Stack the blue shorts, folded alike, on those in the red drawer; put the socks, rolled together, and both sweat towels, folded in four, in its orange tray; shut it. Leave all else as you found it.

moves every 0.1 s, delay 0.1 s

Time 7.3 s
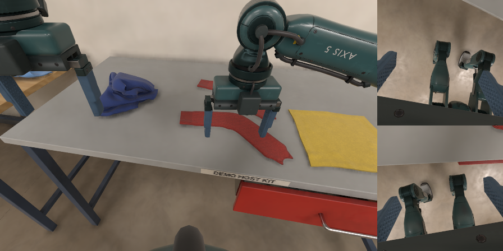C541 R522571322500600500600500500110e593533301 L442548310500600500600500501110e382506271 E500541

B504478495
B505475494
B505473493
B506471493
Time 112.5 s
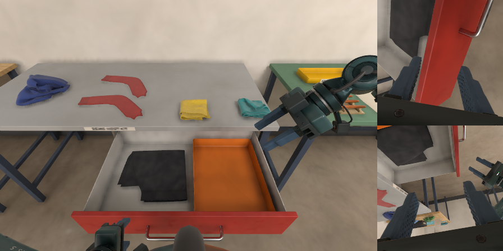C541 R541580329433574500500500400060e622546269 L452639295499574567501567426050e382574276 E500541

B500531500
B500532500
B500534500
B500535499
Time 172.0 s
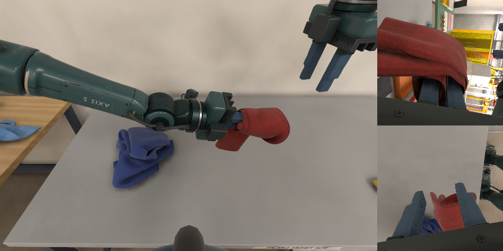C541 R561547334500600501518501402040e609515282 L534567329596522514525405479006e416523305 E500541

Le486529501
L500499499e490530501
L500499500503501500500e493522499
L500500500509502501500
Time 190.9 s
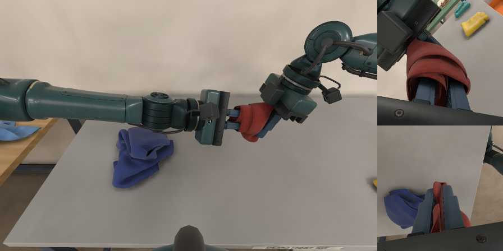C541 R538577329467594496514500401009e613530283 L533567329597522514487586450012e410538305 E500541

hold
R500500500500500500540
R502500500500500500540
R501500499500500500540
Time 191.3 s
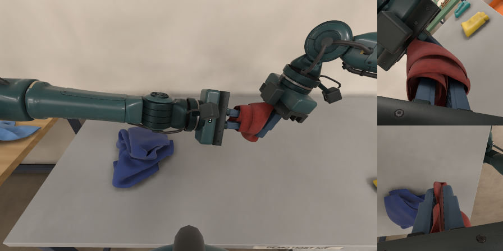C541 R538577329467594496514500401019e613530283 L533567328597522514487586450012e410538305 E500541

R500500499500500500540
R500500500500500499537
hold
hold
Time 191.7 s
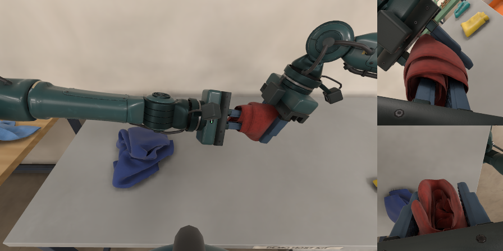C541 R539577329468595496514500401055e613529283 L534567329597522514487586450012e410538305 E500541

hold
hold
hold
hold
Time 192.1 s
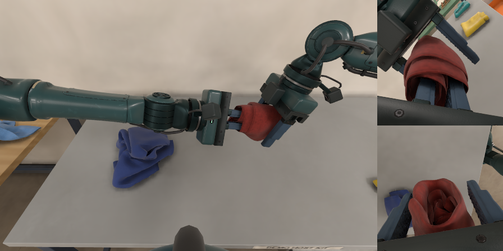C541 R539577329468595495514500401069e613529283 L534567329597522514487586450012e410538305 E500541

hold
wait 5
R500500500500500500460
R500500500500500500460
R500500500500500500460
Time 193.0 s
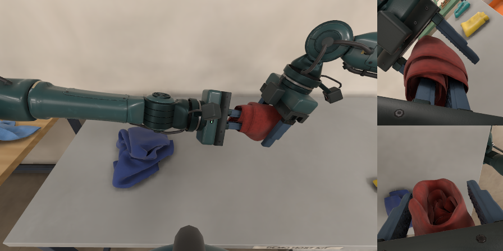C541 R539577329468595495514500401061e613529283 L534567329597522514487586450012e410538305 E500541

R500500500500500500460
R500500500500500500490
R500500500500500500490
R500500500500500500490
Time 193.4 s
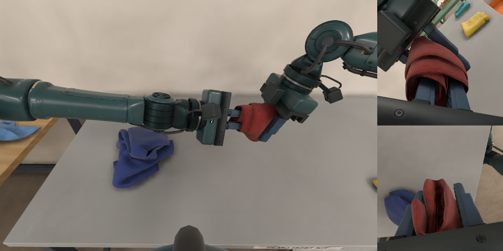C541 R539577329468595495514500401038e613529283 L534567329597522514487586450012e410538305 E500541

R500500500500500500490
R500500500500500500490
R500500500500500500490
R500500500500500500490
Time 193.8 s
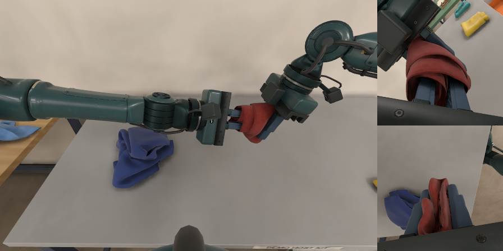C541 R539577329468595495514500401018e613529283 L534567329597522514487586450012e410538305 E500541

R500500500500500500491
R500500500500500500492
R500500500500500500493
R500500501500500500493
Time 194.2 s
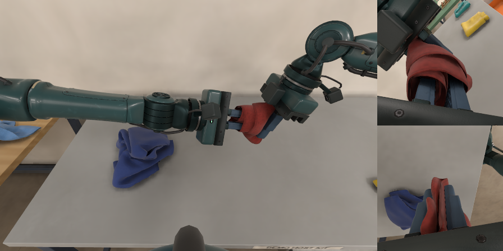C541 R539577329468595496514500401013e613530283 L534567329597522514488586450012e410538305 E500541

hold
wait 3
R502500500
R505501501
R507502501
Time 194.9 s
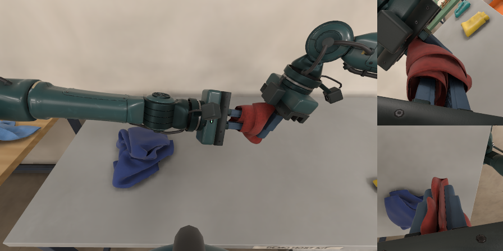C541 R540577329468595496515500401013e614530283 L534567329597522514487586450012e410538305 E500541

R508502501
R508502502
R508502502
R507502501
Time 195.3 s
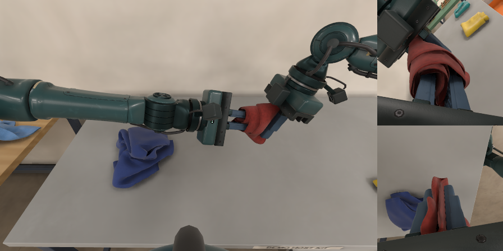C541 R542578330468595496514500401012e615531281 L534567328597522514487586450012e411538305 E500541

R506501501
R504501501
hold
hold
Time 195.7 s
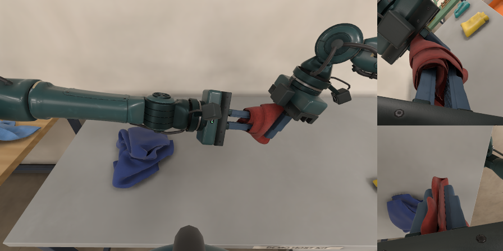C541 R544579330468595496514500401012e615531280 L534567328597522514487586450012e410538305 E500541

hold
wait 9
R505501500
R510502501
R513503502
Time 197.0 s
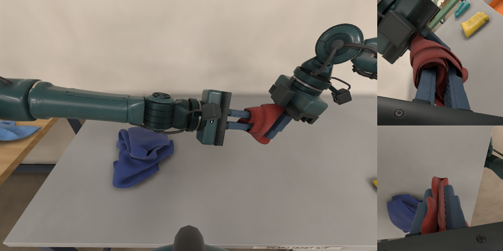C541 R546579330468595496514500401012e616531279 L534567329597522514487586450012e410538305 E500541

R513503502
R512503501
R511502501
R511502502
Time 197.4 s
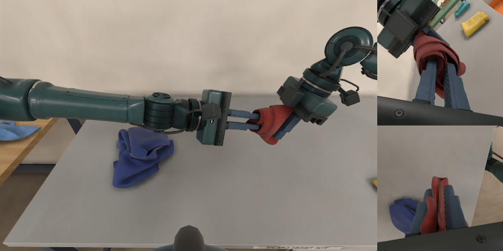C541 R551580331468595495514500401012e618533277 L534567329597522514487586450012e410538305 E500541

R512502502
R512503502
R512503502
R511503501
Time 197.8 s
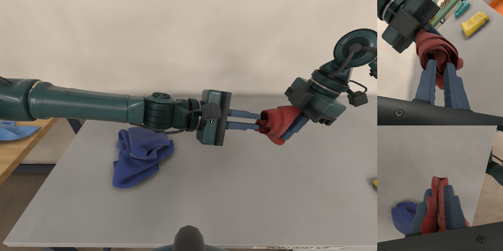C541 R557581332468595496514500401012e620534275 L534567329597522514487586450012e410538305 E500541

R511502501
R507501501
hold
hold
